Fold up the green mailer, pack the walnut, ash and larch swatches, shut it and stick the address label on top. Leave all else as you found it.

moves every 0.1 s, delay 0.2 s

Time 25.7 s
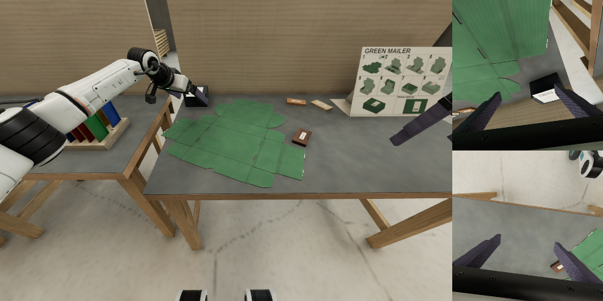C544 R623562326506595530400507500128e631507231 L461576409528571565408500539128e415541296 E500544

R496489535522495497500e506514490
R490484536524493498500e506516491
R483479536525491499500e506517491
R475474534527490499500e506519493
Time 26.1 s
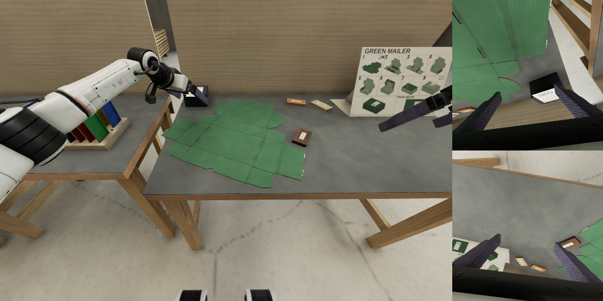C544 R622559340507581558401511497128e634513227 L461576409528571565408500539128e415541296 E500544

R467469531528488500500e506521494
R460462527529485500500e505521496
R455458521529483499500e504520499
R451454514530482498500e504521500
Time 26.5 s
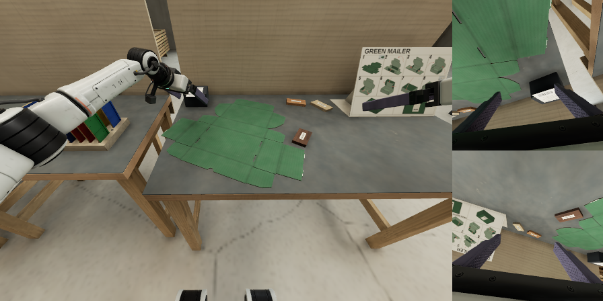C544 R610547354495551586402515486128e636521225 L461577409528571565408500539128e414541296 E500544

R450451507532481496500e503521504
R455454502532481492500e503523507
R465462500530484486500e503523511
R475472501528488481500
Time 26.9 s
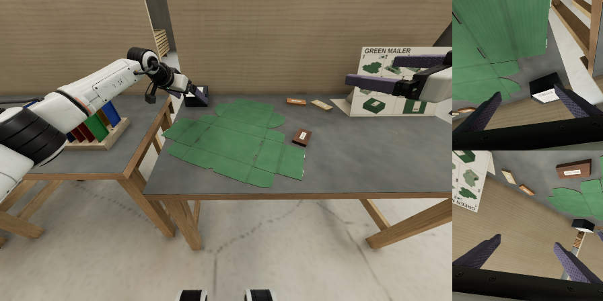C544 R589527359471509595410530470128e637531226 L461576409528570565408500539128e415541296 E500544

R478482502525491479500
R476490502523492477500
R470496501522491475500
R463502499521490473500
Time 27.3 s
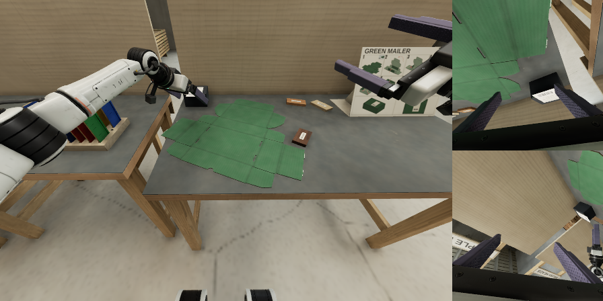C544 R578516359453483587429565474128e637539233 L461576409528571565408500539128e414541296 E500544

R459511498520490472500e496508524
R457518497519489471500e495505524
R457524495518488470500e494503524
R458532495517488469500e493500525
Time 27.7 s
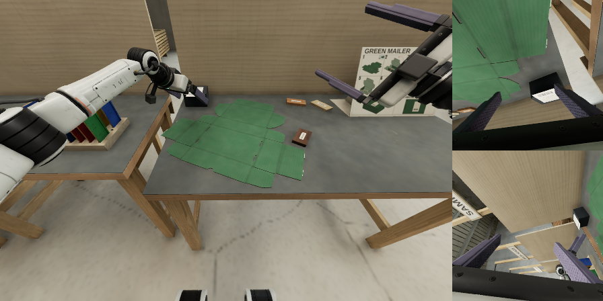C544 R561519359433481572465593492128e635543243 L461576409528571565408500539128e415541296 E500544

R461537495516488468500e493495524
R467541496514488468500
R474544497513488468500
R481546498512489468500
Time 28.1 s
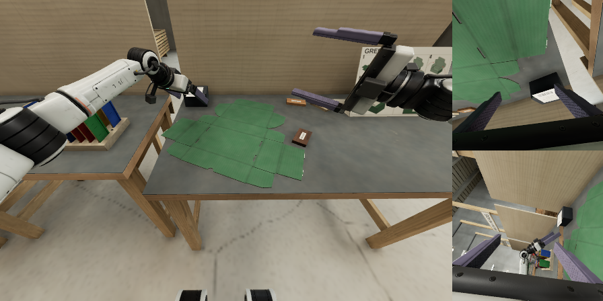C544 R543532356417500555510598515128e632542253 L461576409528571565408500539128e415541296 E500544

R489546501511490468500e492488519
R497544503510491468500e492485518
R504541505509491469500e491485515
R511538507508492471500e491486515
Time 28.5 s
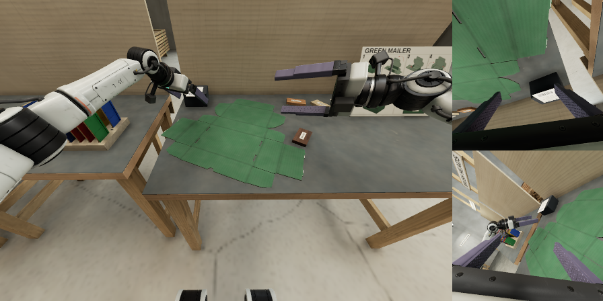C544 R536553356416532544549579537128e628538262 L461576409528570565408500539128e414541296 E500544

R516532508507494472500e492485512
R520527509506495473500e492486511
R522522510506496475500e493487509
R523518511505497478500e494488507
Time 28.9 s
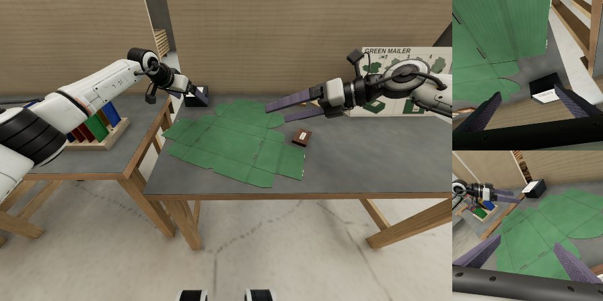C544 R541568359432561541572546552128e625532267 L461576409528571565408500539128e415541296 E500544

R524513510504497481500e494487506
R522510509503498483500e494489506
R520506508503499485500
R517504506503499488500
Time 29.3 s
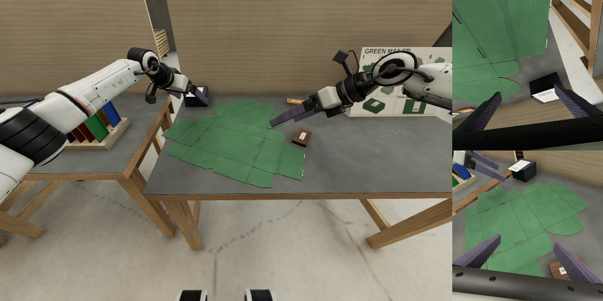C544 R552575364452576543579517558128e622527270 L461576409528571565408500539128e415541296 E500544

R513502505502499491500
R509502504501500494500
R504501502
R501500500500500499500
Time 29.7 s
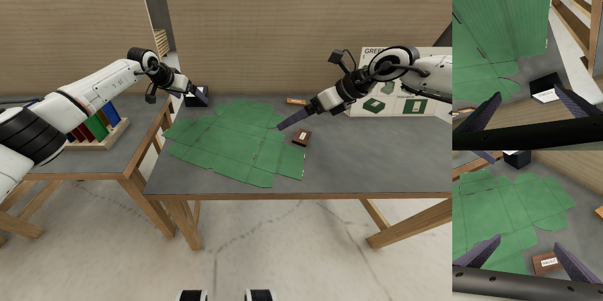C544 R558577366464581546580502560128e621525271 L461576409528571565408500539128e414541296 E500544

hold
hold
R500514500500500500460 L500515499500500500460
R500529501500500500460 L500529499500500500460
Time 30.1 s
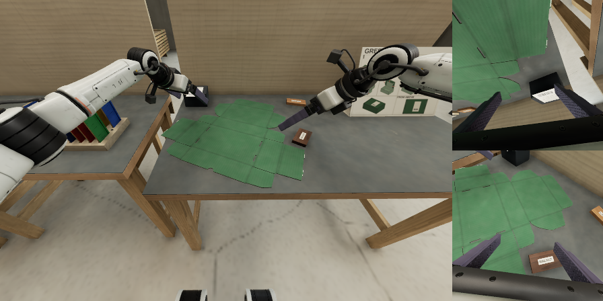C544 R559577367466582546580500560128e621525271 L461576409528571565408500539128e415541296 E500544

R500536501500500500460 L500536500500500500460
R500532500 L501532501
R500520499500500500460e501503499 L500520500500500500460
R500507499500500500460 L500507500500500500460
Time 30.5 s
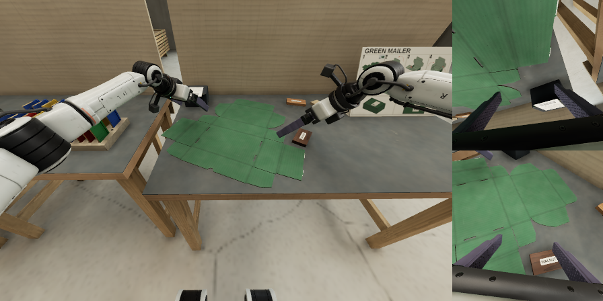C544 R559588367466582546580500560100e621530272 L461588409528570565408500539109e414547295 E500544

R500499499500500500460 L500500500500500500460
R500499500500500500460 L500499500500500500460
R500500501500500500469 L500499500500500500460
hold
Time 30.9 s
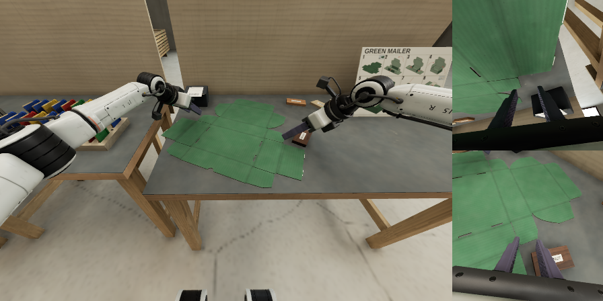C544 R559592366466582546580500560021e621529272 L461592409528570565408500539029e414548295 E500544

hold
hold
R499510499 L500511499
R497520499 L501520498
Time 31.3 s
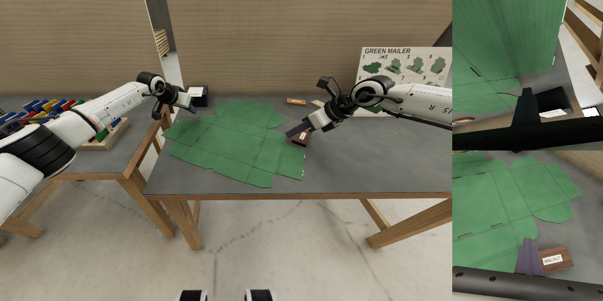C544 R559592367466582546580500560000e621529272 L461591409528570565408500539000e414548295 E500544

R497521498 L501521497
R497514498 L501514497
R497507496 L501507494
R496505494 L502504491
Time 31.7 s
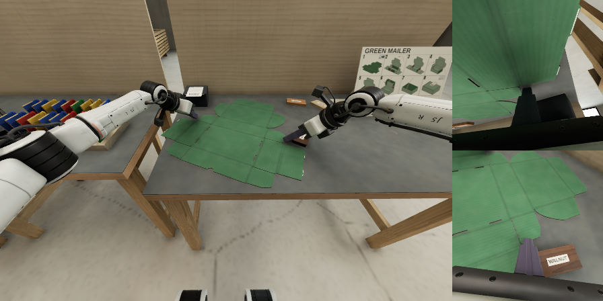C544 R558599366466582546580500560000e621532273 L462599408528570565408500539000e413552295 E500544

R495505493499498500500 L499504486499499500500
R495505493499496500500 L496504482498497500500
R495505493498494500500 L491504477498495500500
R495505493498493500500 L488504474499494501500
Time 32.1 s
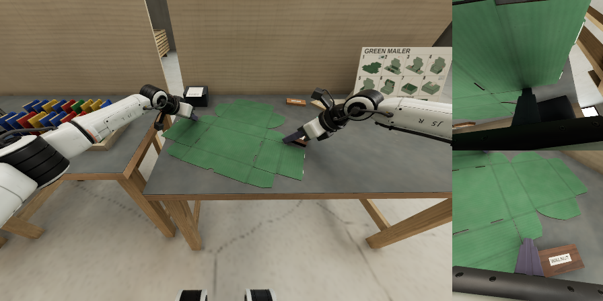C544 R557599365465581547579499562000e622532272 L461599403527570566407500537000e408552292 E500544

R495505493498492500500 L487505470499493501500
R495505494498491500500 L486506467498492500500
R494505493498491500500 L485506464498491500500
R493505493499491500500 L485506462498491500500
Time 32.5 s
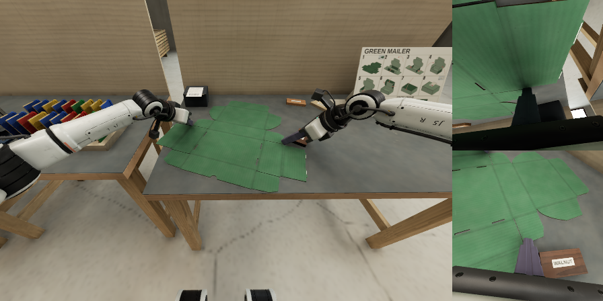C544 R555599363460581542572499570000e622533272 L456598391520569569404500527000e396553286 E500544

R492505493499490500500 L486505462498491500500
R491505493498490500500 L486505462498490500500
R490505492498491500500 L487505463498491501500
R489505492499491500500 L488506463497491501500
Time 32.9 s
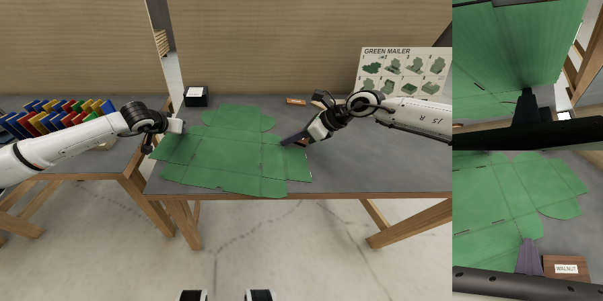C544 R553599361455582536562499579000e621534273 L451598375510569572401500514000e387554278 E500544

R490505493499491500500 L489506466497492500500
R491505494499492500500 L491506469498493500500
R492505495499494500500 L492506474498494500500
R493504496498495500500 L494505479498495500500
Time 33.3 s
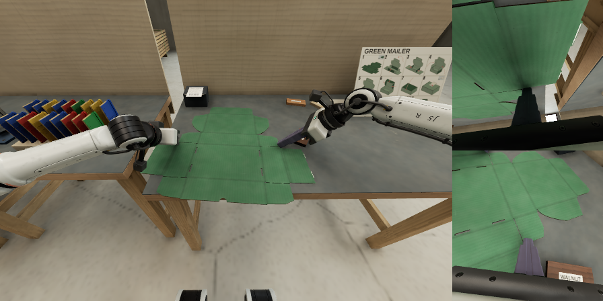C544 R550599359451582531552499585000e620535274 L447598361502569572400500502000e382555272 E500544

R496502498 L495502489
R499497501 L496498498
R501486503 L497487502
R498475503500499500540 L499475502499501500540
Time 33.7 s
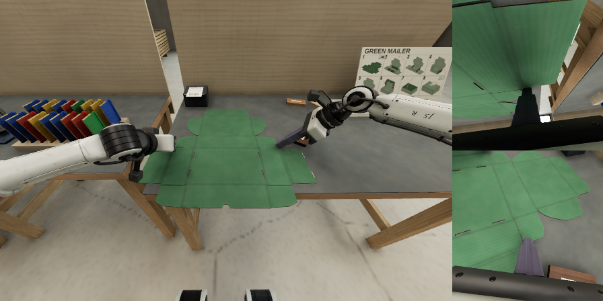C544 R549598358450582527548500588000e619535275 L445598356499570571400500498000e381555270 E500544

R485474498500494499540e492486508 L502473497499507499540
R470478494500489498540 L504476492499514497540
R461485491500486497540 L505480489500519495540
R458492490500485496540 L507483487501523494540
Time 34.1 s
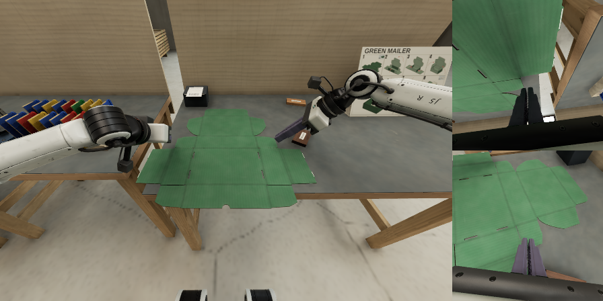C544 R542588358449583523541499591025e616531278 L445588355508571570400502508025e377550268 E500544

R457496490499485497540 L509486484502524494540
R457498491499485498535 L510488482503523495525
R457502491499484498500 L512491480504523495500
R457505491499485498500 L514493478504524495500
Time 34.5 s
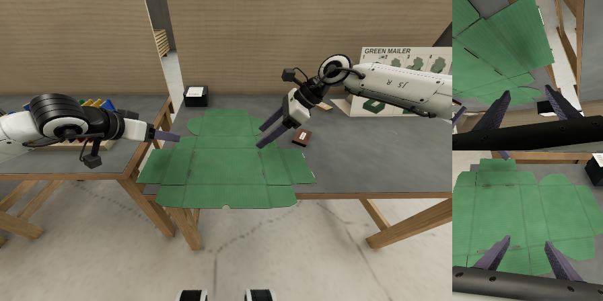C544 R524586353449586511519499598100e605529287 L449581348536567564409509541089e369546255 E500544

R460511491499487499500 L514495477506524495500
R466515492500490500500e476505513 L515497476507523494500
R479511495500495500500e486503507 L516500475508522495500
Re495499502 L517501473510522495500
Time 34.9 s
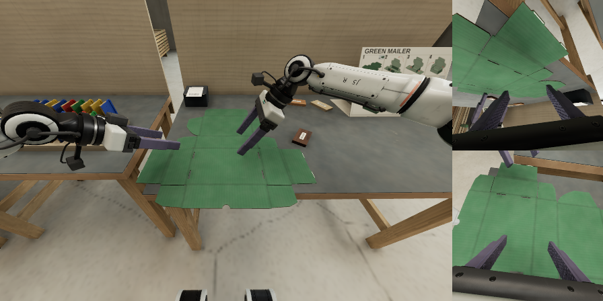C544 R507590349450587499499500600100e592531295 L455579338562558552430511571089e366545245 E500544

L519503471512521495500e497501488
L520505470513520496500
L522506468516519496500
L523510465518518497500
